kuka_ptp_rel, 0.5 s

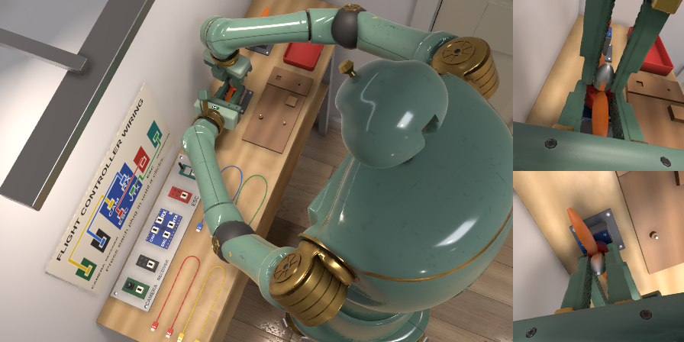R joints 63 14 -62 68 93 -116 168, 538 -112 102, -1 -1 -100, -100 -8 1, 17. L joints 40 1 -44 54 106 -48 -68, 537 -107 71, 25 -90 -35, -96 -26 0, 27. Torso joints 398. Base. Camera -36 372 1427, 26 -23 -94, -79 -61 -7

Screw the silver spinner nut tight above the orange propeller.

R: PTP_REL {A1 -0.25, A2 0.06, A3 0.38, A4 0.28, A5 -0.43, A6 0.01, A7 -18.45}
R: GRIP(31.7)
L: GRIP(17.3)
